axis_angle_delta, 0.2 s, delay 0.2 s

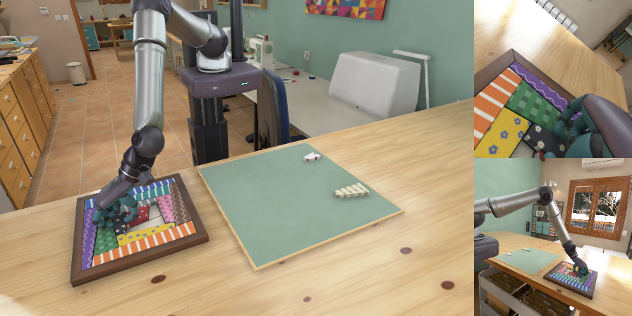R 510 -437 19, 2 0 -100, 1 -100 0, 13, tips 18 27 107, 18 66 108, 6 45 63, -10 42 56, -22 41 51. Base. Camera 1135 -361 536, -79 33 -51, 40 92 -3

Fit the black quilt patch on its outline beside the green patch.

position: 0.0 0.0 0.0; gripper: 1.0; thumb: 0.0 0.1 0.0; index: 0.0 -0.2 0.0; middle: 0.0 0.0 0.0; ring: 0.0 0.1 0.0; little: 0.1 -0.1 0.0
base: 0.0 0.0 0.0
